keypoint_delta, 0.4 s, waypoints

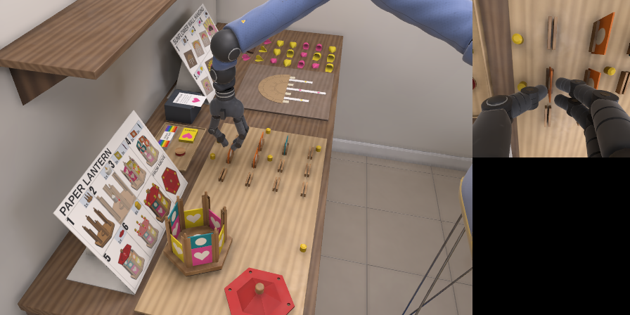R -11 860 1113, 8 100 -2, 96 -8 -25, 11, tips 0 -18 176, 15 16 178, -15 16 178. Base. Camera 1742, 1 64 77, 100 -1 0

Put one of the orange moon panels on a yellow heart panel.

R500525499500500499500500500t500500500i500500500m500500500 B500500500
